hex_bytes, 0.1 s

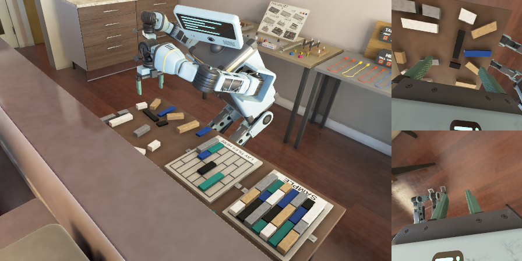R -254 676 1801, 0 100 -1, -48 1 88, 41. L -185 671 1289, 0 100 1, 78 0 63, 110. Base. Camera 842, 3 58 82, 100 -6 0

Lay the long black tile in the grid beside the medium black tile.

800800800800800800A158018018C38008008005D1800800800
